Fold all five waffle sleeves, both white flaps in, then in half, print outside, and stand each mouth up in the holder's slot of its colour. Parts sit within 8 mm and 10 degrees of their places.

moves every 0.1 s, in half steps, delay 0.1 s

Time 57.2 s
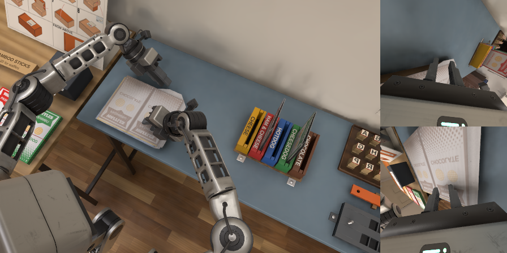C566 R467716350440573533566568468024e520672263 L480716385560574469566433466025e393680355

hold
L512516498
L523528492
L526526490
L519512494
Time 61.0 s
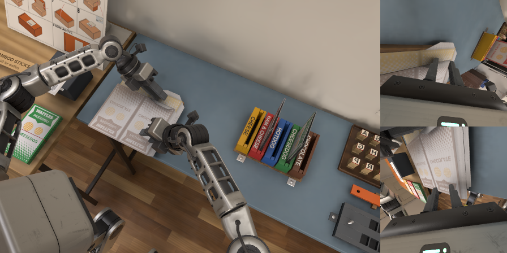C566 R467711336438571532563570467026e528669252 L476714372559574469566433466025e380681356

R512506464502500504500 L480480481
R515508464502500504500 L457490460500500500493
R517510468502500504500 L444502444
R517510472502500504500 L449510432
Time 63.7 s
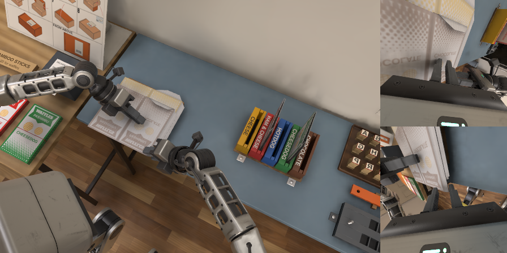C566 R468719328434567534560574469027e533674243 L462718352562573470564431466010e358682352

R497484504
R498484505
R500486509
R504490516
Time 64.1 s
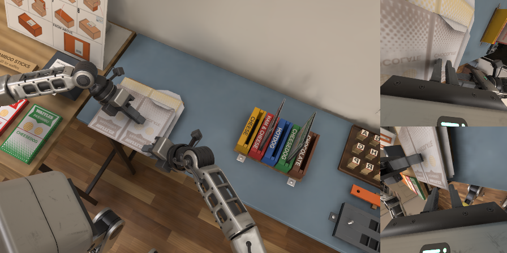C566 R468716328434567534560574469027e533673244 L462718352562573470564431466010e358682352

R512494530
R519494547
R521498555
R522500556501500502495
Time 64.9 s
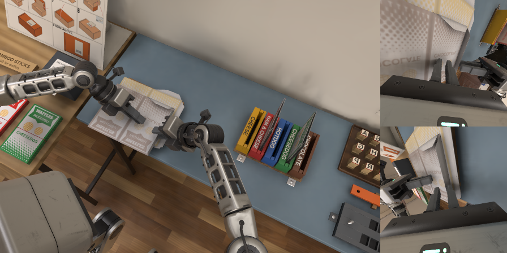C566 R474715343434568534560574469018e526675254 L462718353562573470564431466010e358682352

R488510511
R489514509
R492526502
R495540496 L497534495
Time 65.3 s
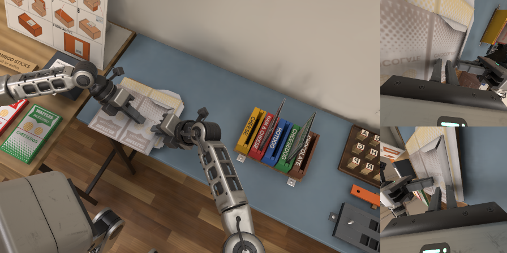C566 R472716344434567534560574470012e525676256 L462718353562573470564431466010e358682352

R498544492e503514496 L500518496
R500548491e501514497 L500498500
R500548491495500498500e500514500 L488482507
L472472511499502503520
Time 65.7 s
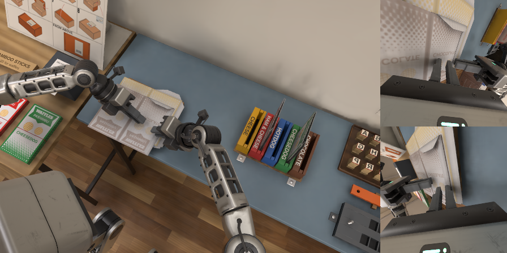C566 R472717344433565537558576472010e526677254 L461716353559574469566433466012e358680353

L449472503504500507500
L430478489506500515526
L417484482508500518500
L412488482508500518516
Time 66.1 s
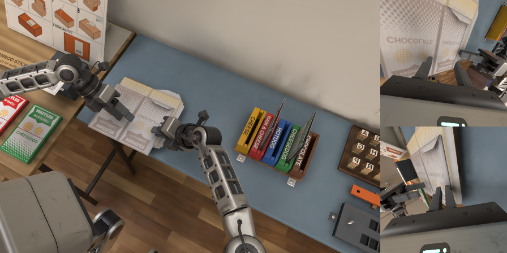C566 R472717344433564537558577472010e526677254 L446710351553580473571440463053e348677349

L407496485507500517500
L410506490506500515500
L428520498503500510500
L451528506
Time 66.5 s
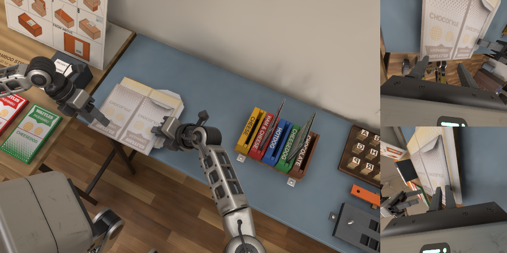C566 R472717344433564537558577472010e526677254 L428711349545586477577450461069e335675341

L475520509
hold
L501504502
R498546492
L504506503
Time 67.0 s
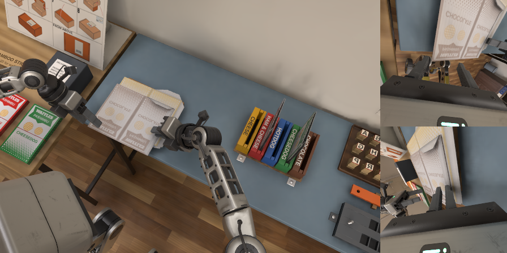C566 R472717344433564537558577472010e526677254 L425713349545586477577450461069e332674339

R498540492 L509516500
R497534495 L513528495
R497532495 L517526493500498500500
L517516493
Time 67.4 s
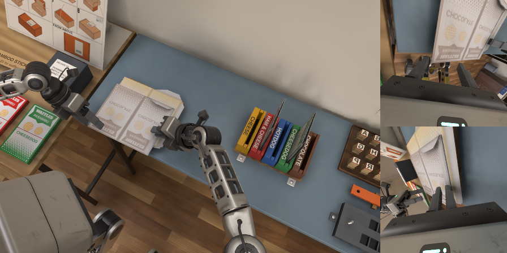C566 R472717344433565537558576471011e526677255 L426717348545587477577450461069e334675340

L511500496
L506486499
L506472499497500495500
L508462498494500489500
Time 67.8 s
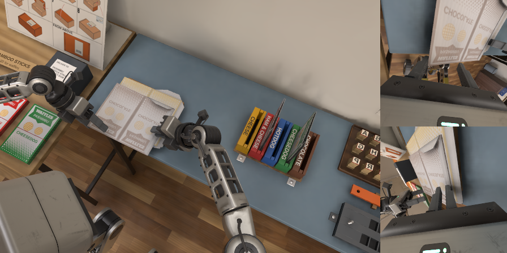C566 R472717344433565536558576471011e526677255 L429716347545586477577450461069e335675341

L516444496492500486500
L525430491491500484500
L539426483492500486500
L548430480493500488493
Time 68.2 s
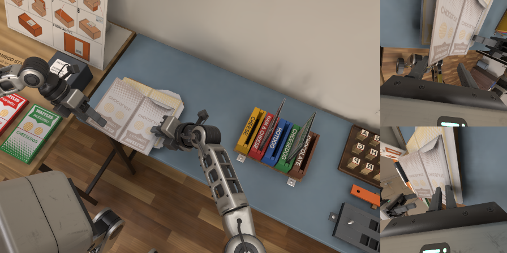C566 R472717344434565536558576471011e526677255 L432703346554580473571440464069e336674342

Re497506504 L555446476493500488500e533490523
L557464475492500486488
L560482472493500483500
L561498471493500483487
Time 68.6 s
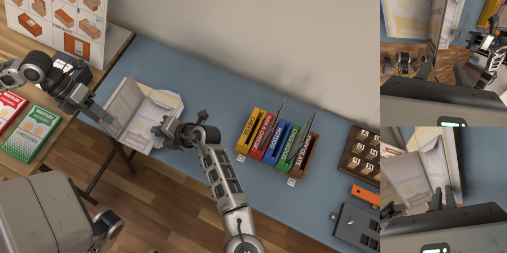C566 R472717344434565536558576471011e526676255 L444692340561573469565431468050e343673347

L561514473492500486500
L558528477493500488488
L556540481493500488500
L550548491495500491491
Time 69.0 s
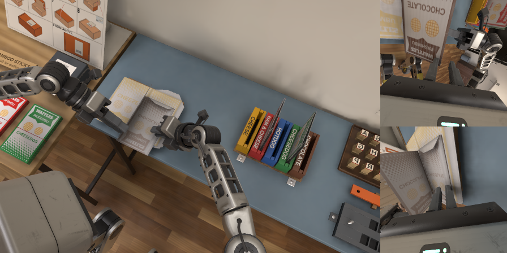C566 R472717344434565536558576471011e526676255 L457695334568565466558424471025e350676350

L531554519497500495500
L510558547499500498492
L493554566
R498530496 L487544571500500500493
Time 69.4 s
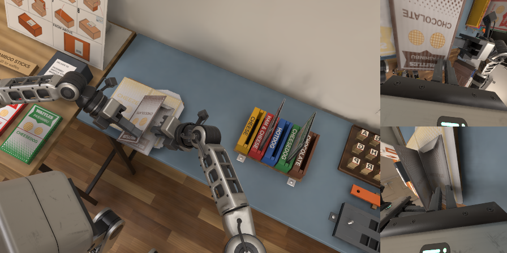C566 R472717344434565536558576471011e526676255 L462707339570562464555421472007e352681350

R496516500 L484534562e494506497
R496500505 L484528545e494502497
R497492504 L491516525e497498499
R506488494 L496508509
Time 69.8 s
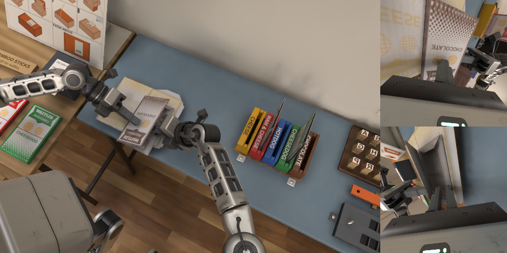C566 R471716345434567535559575469013e525675256 L459713351570561464555421473000e351682350

R529482461503498505500 L500504500
R542480431508498514512 L504508498
R528488430511498524500 L507514496
R500496445514498529513 L507518496
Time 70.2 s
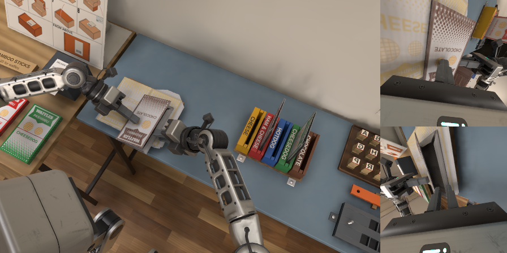C566 R477712335430561536554579472025e533678243 L459715351570562464555421472000e352683350

R479502457516500532500 L503530496
R473502464516500532513 L498542496
R472506479516500532500 L495542496
R477512495515500531500e485576481 L495546496
